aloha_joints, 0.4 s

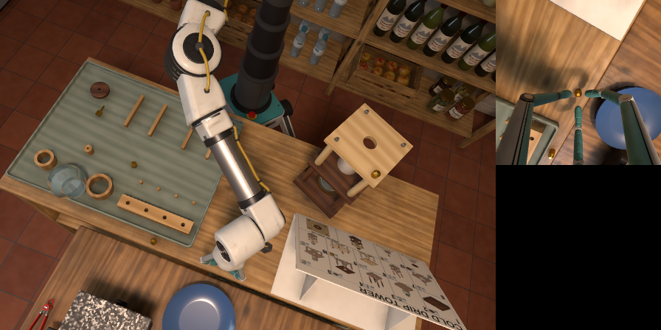R joints 73 47 -95 51 92 -68 58, 634 -540 44, 0 0 -100, 60 -80 0, 32, tips 0 -22 199, 19 11 199, -20 11 199. Torso joints 448. Base. Camera 709 -683 1037, -27 31 -91, 50 85 15
[1.270, 0.819, -1.659, 0.889, 1.601, -1.193, 1.007, 0.18, 0.000, -0.022, 0.199, 0.019, 0.011, 0.199, -0.020, 0.011, 0.199, 0.448, 0.000, 0.000, 0.000]

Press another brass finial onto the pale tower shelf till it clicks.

[1.233, 0.771, -1.647, 0.801, 1.610, -1.170, 0.966, 0.18, 0.000, -0.023, 0.199, 0.019, 0.011, 0.199, -0.020, 0.011, 0.199, 0.448, 0.000, 0.000, 0.000]
